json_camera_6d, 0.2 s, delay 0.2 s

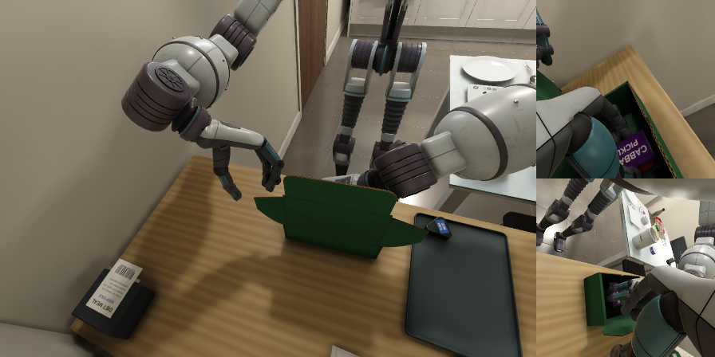R -36 17 564, 21 87 44, 91 -34 25, 50, tips 21 23 153, 30 93 154, 6 94 154. L 169 87 688, 13 60 79, 96 14 -26, 45, tips 21 -22 153, 30 -87 155, 6 -88 154. Base. Camera 1500, -13 -60 -79
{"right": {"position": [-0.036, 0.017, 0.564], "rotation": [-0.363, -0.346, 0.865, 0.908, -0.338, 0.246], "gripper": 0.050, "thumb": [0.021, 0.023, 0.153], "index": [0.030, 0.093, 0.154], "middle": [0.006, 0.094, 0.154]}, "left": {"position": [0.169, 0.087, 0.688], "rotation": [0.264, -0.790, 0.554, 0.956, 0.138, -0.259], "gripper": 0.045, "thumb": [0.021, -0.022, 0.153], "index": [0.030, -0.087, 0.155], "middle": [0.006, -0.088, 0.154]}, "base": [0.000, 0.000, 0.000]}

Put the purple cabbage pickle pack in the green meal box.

{"right": {"position": [-0.036, 0.017, 0.564], "rotation": [-0.363, -0.346, 0.865, 0.908, -0.338, 0.246], "gripper": 0.050, "thumb": [0.021, 0.023, 0.153], "index": [0.030, 0.093, 0.154], "middle": [0.006, 0.094, 0.155]}, "left": {"position": [0.169, 0.088, 0.689], "rotation": [0.264, -0.790, 0.554, 0.956, 0.137, -0.259], "gripper": 0.050, "thumb": [0.021, -0.019, 0.153], "index": [0.030, -0.089, 0.155], "middle": [0.006, -0.090, 0.154]}, "base": [0.000, 0.000, 0.000]}
